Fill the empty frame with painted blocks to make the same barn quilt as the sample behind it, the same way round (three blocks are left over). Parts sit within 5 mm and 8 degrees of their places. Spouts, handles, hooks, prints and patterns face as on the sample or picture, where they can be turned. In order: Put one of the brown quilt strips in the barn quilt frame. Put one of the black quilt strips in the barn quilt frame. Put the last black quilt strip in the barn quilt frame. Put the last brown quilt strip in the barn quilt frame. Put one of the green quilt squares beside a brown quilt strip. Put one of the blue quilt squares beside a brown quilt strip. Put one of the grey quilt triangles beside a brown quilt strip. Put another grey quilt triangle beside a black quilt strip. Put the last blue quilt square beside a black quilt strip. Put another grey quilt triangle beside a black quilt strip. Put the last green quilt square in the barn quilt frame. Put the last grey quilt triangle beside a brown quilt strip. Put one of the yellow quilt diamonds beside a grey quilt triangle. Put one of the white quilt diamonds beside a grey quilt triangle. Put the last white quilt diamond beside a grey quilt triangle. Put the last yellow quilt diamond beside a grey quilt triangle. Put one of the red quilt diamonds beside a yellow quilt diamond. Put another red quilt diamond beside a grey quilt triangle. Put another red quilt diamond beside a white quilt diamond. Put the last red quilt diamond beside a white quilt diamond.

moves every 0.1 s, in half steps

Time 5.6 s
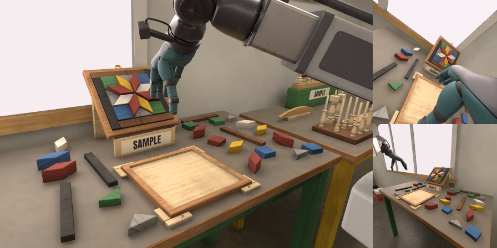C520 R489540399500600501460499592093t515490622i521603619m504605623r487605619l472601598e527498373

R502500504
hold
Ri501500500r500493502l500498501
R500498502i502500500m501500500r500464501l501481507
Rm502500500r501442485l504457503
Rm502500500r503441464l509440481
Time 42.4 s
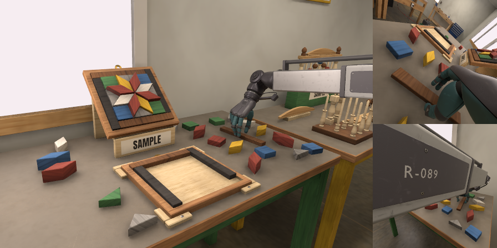C520 R562604521501600500426501433040t515520622i524577623m506573623r492532578l482533570e592549521

R502510502i500491500m500494500
Rt500506500i500492500m500494500
Rt500503500i500492500
R500500500t500501500
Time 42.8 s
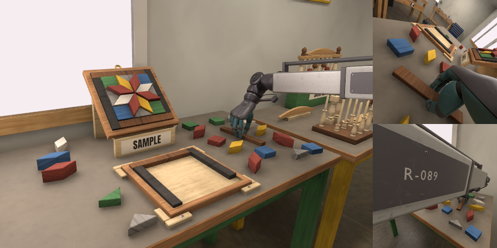C520 R562605521500600500426501433025t515526623i524566623m507566624r492532578l482533570e592550521

R500500500498498500500t501505498i499496499m500496498r500499499
Rt501512496i499495499m499494497r500499496l501499497
R502500502500500500500t502517494i499493498m499492496l501499496
Rt501516495m500493497r500499496
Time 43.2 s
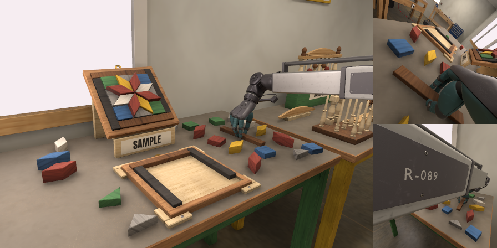C520 R562605521501600500427500432023t515527622i524565623m506565623r492531576l483532568e592550521

Ri499492498m500492497r500499496l501499496
Rr500499496l501500496
R500496502r500499496l501500496
R498478498500502500500r500499496l501500496
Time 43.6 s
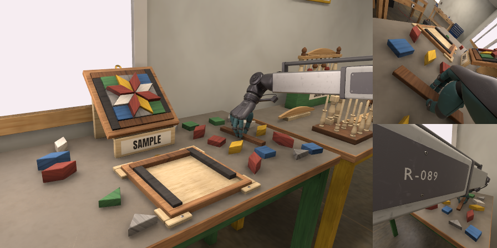C520 R562605521501600500426500432022t515527622i524565623m506565623r492530571l483531563e592550521

R496460492500504500500r500499496l501500496
R487454477500512500500r500499496l500500496
R474456459500520500500r500499496
R465468441500528502500
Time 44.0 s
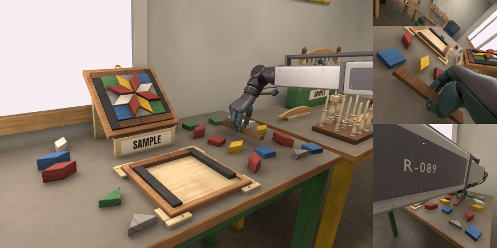C520 R559596516501600500421501439022t515527622i524565623m506565623r492528567l483531558e591542514

R461480432500534502500r500500497
R459488428500536500500
R461492426500536500500
R463494426500536502500
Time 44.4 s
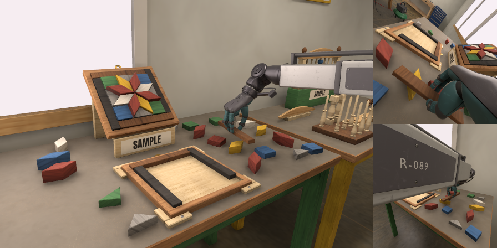C520 R549593500501600500407501462022t515527622i524565623m506565623r492528565l483531557e588539494

R463496426500536502500
R465498423498536502500
R467498423498536502500
R469498423500536500500
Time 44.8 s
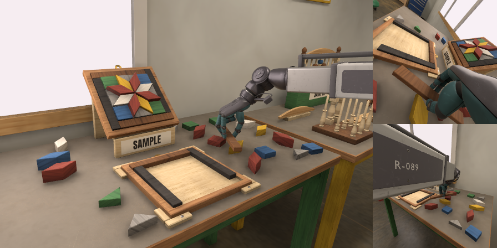C520 R541592483500600500401500489022t515527622i524565623m506565623r492528565l483531557e586538472

R469498423500536500500
R471498423500534502500
R471498421500536502500
R473500421500536502500
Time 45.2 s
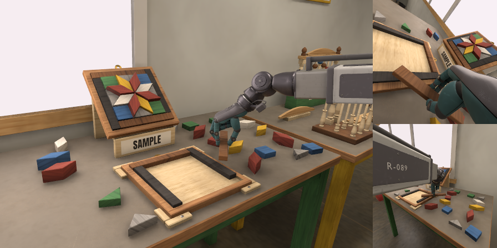C520 R534592466500600501401500516022t515527622i524565623m506565623r492528565l483531557e582538450

R475500423500536500500
R477502423498536500500
R476502419498536502500
R478502419500536502500
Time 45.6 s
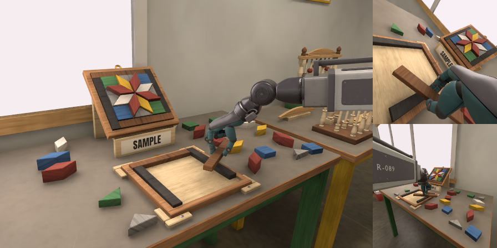C520 R528593448500600501409499542022t515527622i524565623m506565623r492528565l483531557e578538429

R480504419500536500500
R480506419498536500500
R483506421498536500500
R485506425498534500500
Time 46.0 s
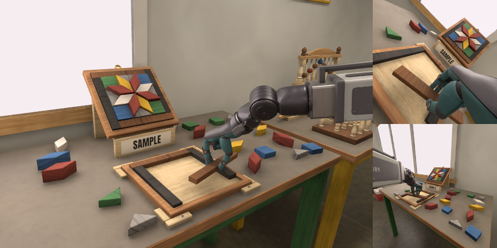C520 R524594430500600501424499565022t515527622i524565623m506565623r492528565l483531557e572539408

R487506429498532502500
R492508444500526500500
R494508460500518500500
R495504480498510500500
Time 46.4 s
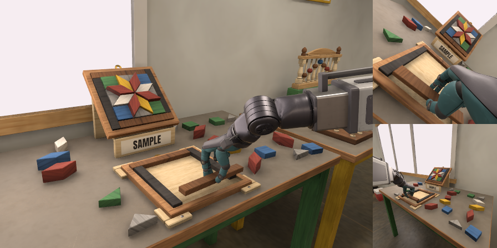C520 R521595416499600502438498579022t515527622i524565623m506565623r492528565l483531557e567541394

R500500496
hold
hold
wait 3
R500500504
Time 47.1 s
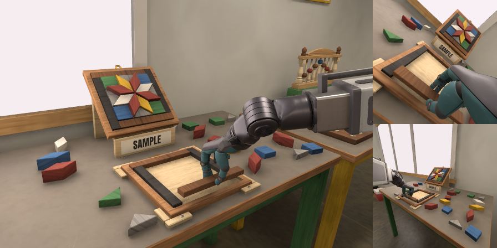C520 R521596415499600501439499580022t515527622i524565623m506565623r492528565l483531557e566541393

hold
hold
hold
R500504504500502500500
R500510504500504500500
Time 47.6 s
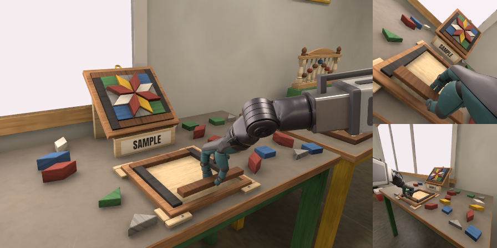C520 R521596416499600501440499580022t515527622i524565623m506565623r492528565l483531557e566541394

R500516504
R500518502
R500518502
R502514502
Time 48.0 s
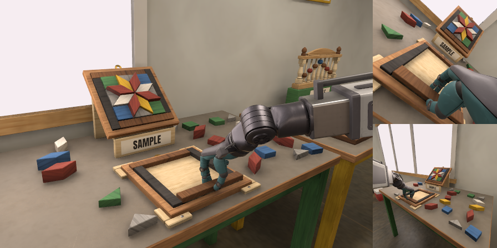C520 R521601416499600501441499581022t515527622i524565623m506565623r492528565l483531557e565544393

hold
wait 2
R500502502t500508498i499496499m500496499
R502502502t500501500i500501500m500501500r500500501
Rt500499500r500500499
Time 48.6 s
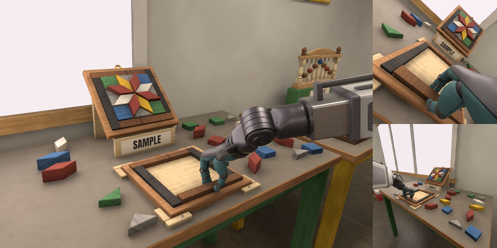C520 R521601416499600501441499581024t515527622i524566623m507566623r492528565l483531557e566545393

R502502500r500500499
Rt500498500i500500499m500500499r500500499
Ri500501500m500501500
R502498502t500493501i500505500m500505500r500500501
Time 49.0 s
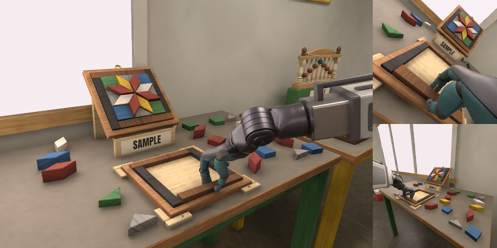C520 R521601416499600501441499581026t515527621i524568623m507568623r492528565l483531557e566545393

R502494502t500488500i500510500m500510499r499501506l500500502
R502478508t500486500i500511500m500512500l499500508
R503464516t500489500i500511500m500511500r499502508l500500510
R504468536500502500500t500491500i500510500m500510500r500502507l500501509
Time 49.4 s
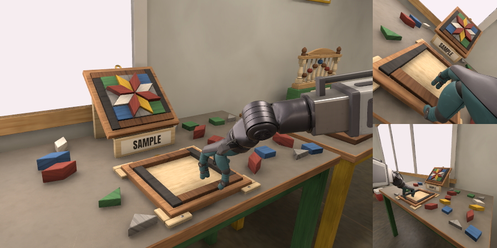C520 R522597417499600501441499581052t515513622i524580623m507580623r492529572l482531564e566542394

R507480558t500491500i500510500m500510500l500501506
R510486580500502500500t500490500i500510499m500511500r500501502l500501502
R512490594500502500500t500493500i500507499l500501502
R515494603500504500500r500500501l500501502
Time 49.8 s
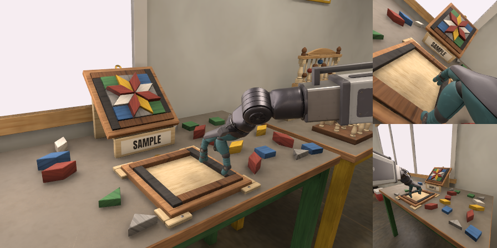C520 R523594433500600501442499581076t515502622i524592622m507593623r492531577l482532569e567539407

R515494605500504500500t500499500
R515494605
R513494606500502500500
R513494606502504500500
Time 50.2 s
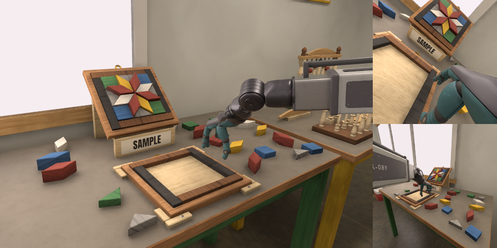C520 R526592455500600500444500583078t515501622i524593622m507594623r492531579l482532570e568538426

R515496603502504500500
R515496605
R515498605500504500500
R515498605
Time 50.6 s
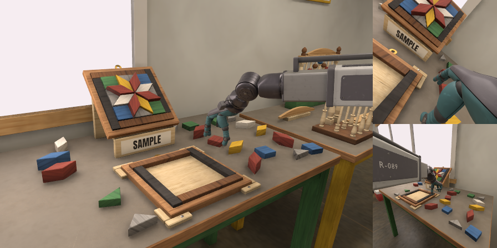C520 R530592478500600500446500584078t515501622i524593622m507594623r492531579l482532570e569538444

R513498604502504500500
R513498606
R515500605502502500500
R515500603500504500500
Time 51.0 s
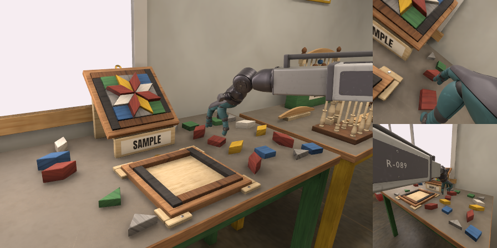C520 R532592501501600500447500585078t515501622i524593622m507594623r492531579l482532570e570538464

R515500605
R515500603
R515502605502504502500
R513504606
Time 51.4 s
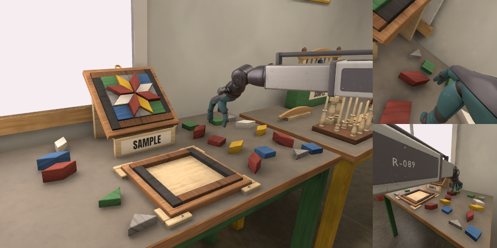C520 R535592524500600500449500586078t515501622i524593622m507594623r492531579l482532570e570538484

R513508604502504500500
R514512601
R514516601500502500500
R514516597
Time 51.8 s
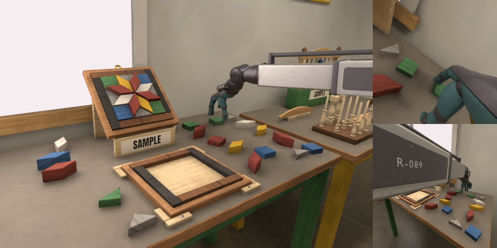C520 R538594546501600500451500587078t515501622i524593622m507594623r492531579l482532570e571541504

R512516588502504500500
R509512572
R508508552
R505504526
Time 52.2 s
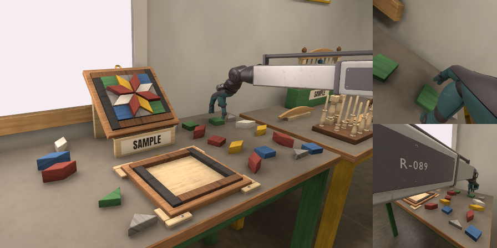C520 R540597562501600500452500588078t515501622i524593622m507594623r492531579l482532570e571544519

hold
R502500502
hold
R502502500t500501500i500498500m500498500
R502514500t500505500i500495501m500494500
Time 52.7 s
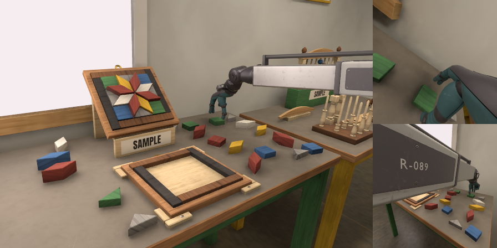C520 R540598563501600501452500588078t515501622i524593622m507594623r492531579l482532570e571544519

R502526502498502502500t500508500i500492501m500491500
R502526502t500510500i500490500m500490500
R502520500500500500500t500510500i500489500m500490500
R500510500t500508500i500496500m500495500
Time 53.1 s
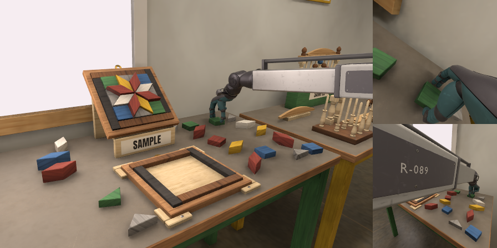C520 R541603563500600500453500588055t515512622i524581623m507582623r492531579l482532570e571549520

Rt500506500i500496500m500495500
R502500502t500497500m500499500r500500499
Rt501502500i499494500m500495499r500499497l500499498
Rt501510499i499492500m499493499r500499496l501499496
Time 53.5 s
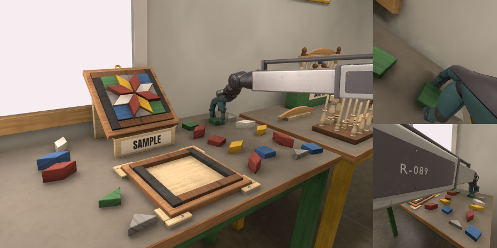C520 R540603563500600500453500588052t515512622i524578623m507579623r492531578l482532569e571549520

Rt501512499i499494500r500499496
Rt501516497i499490499m500491498r500499496l502499496
Rt501516497i499489499m500490498r500499496l501499496
Rr500499496l501499496
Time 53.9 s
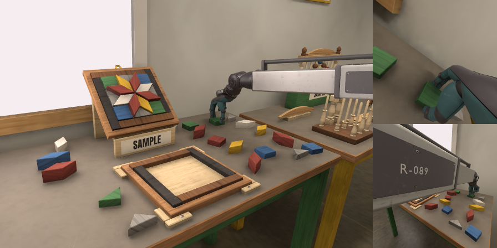C520 R541603563500600500453500588049t515513622i524577623m506577623r492529573l483531563e571549520

Rr500499496l501500496
Rr500499496l501500497
Rr500499496l500500497
R502500500t500515497r500499496l500500498
hold
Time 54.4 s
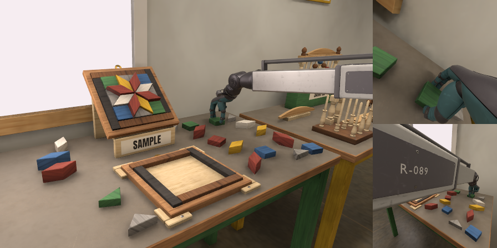C520 R541603563500600500453500588049t515513622i524577623m506577623r492528567l484530558e571549519

Rt500514497i500490499m500491498r500500497l500501499
hold
Rr500500497
Rt500513498i499491499m499492499r500501498
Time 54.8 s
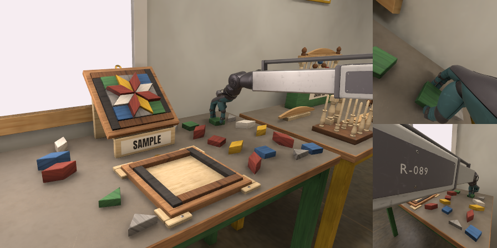C520 R541603563500600500453500588049t515513622i524577623m507577623r492528565l483531557e571549519

R502490498r500501498
R502470494
R499460480t501512498r499500498
R498468460500498500500t501511498i499492499m500493498
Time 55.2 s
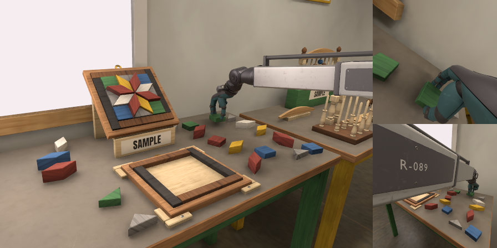C520 R540598559500600501453500588049t515513622i524577623m506577623r492529564l483531557e571544517

R499478436500496500500
R498482414500496500500t500510498i499493499
R498486402500496500500t500511498i499492500m500493499
R498488398498494500500t500513498i499491500m500492499
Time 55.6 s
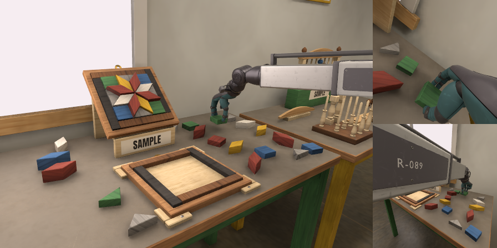C520 R539594540500600501450499587050t515513622i524577623m506577623r492528564l483531557e572541501

R496490398498494500500t500515497i499490499
R496490398500496500500t500512498i500491499
R497492396500496500500t500509498i500493499m500494498
R498494398498494500500t500506499i500495500m500495499r500501499
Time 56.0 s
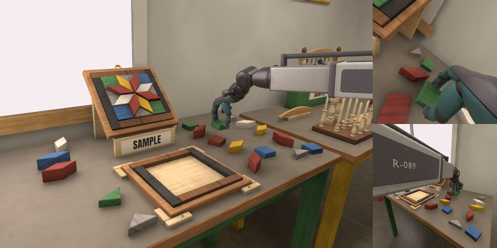C520 R538592517500600502447499585050t515513622i524577623m507578623r492528564l483531557e574539480

R496496398498494500500t500505499m500496499r500501500l501500503
R495498396498494500500t500508499i499493500m500494499
R498500400t500506499i499494499m500495499r500501500
R498504406498496498500t500505499i499495499m499496499r500500501l501500503
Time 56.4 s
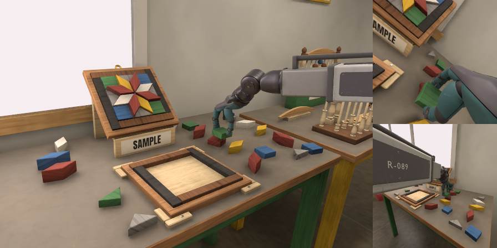C520 R537592494500600502444499583050t514512623i524577623m507578623r492529566l483531558e576538460

R497506422498494498500t500503499i500496499r500500502l500500504
R497506440t500506499r499500503l500500505
R500504462t501511498i499493500m500494499r499500501l500500503
Rt501516497i499490499m500491498r500500497l501500500
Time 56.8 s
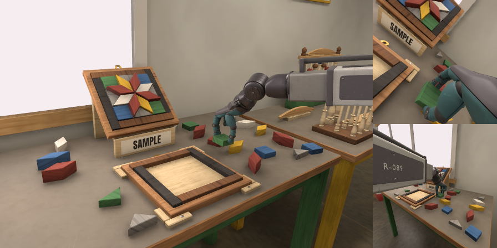C520 R537593482501600501442500581050t515513622i524577623m506578623r492529570l483531562e576539448

R500498500t501517497l501500498
Rt501516497r500499496l501500497
Rt501515497r500500496l501500497
hold
Rr500500497
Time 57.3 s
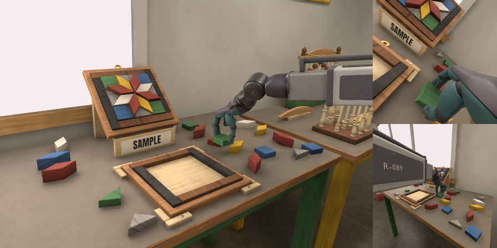C520 R537593482501600501442500581049t515513622i524577623m506577623r492529565l483531557e576538448

B495503500
B487509500
B479516500
B471521500
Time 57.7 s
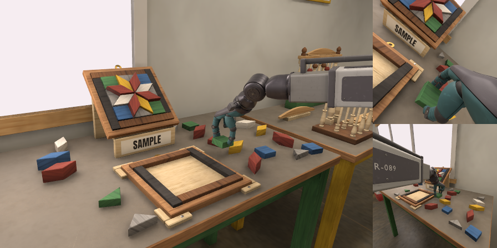C520 R535593477501600500442500581049t515513622i524577623m506577623r492529565l483531557e575538442

B465525500
B461529500
B458531500
B458530500
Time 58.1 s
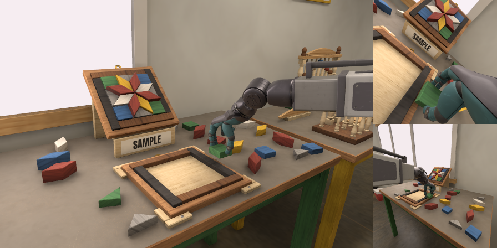C520 R531593459501600501442500581049t515513622i524577623m506577623r492529564l483531557e570538422

R502500502 B459529500
B464526500
B470522500
B477517500
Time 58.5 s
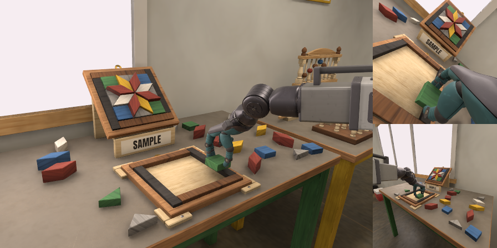C520 R527593436501600501442500581049t515513622i524577623m506577623r492529564l483531557e567539402

B485511500
hold
hold
hold
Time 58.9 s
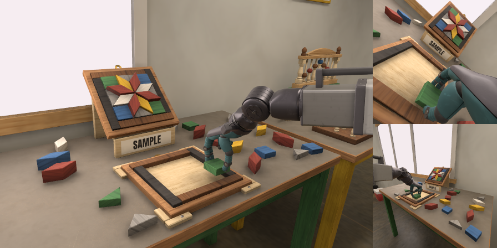C520 R526593432501600501442500581049t515513622i524577623m506577623r492529564l483531557e566539398

hold
hold
R500506502
R498514504
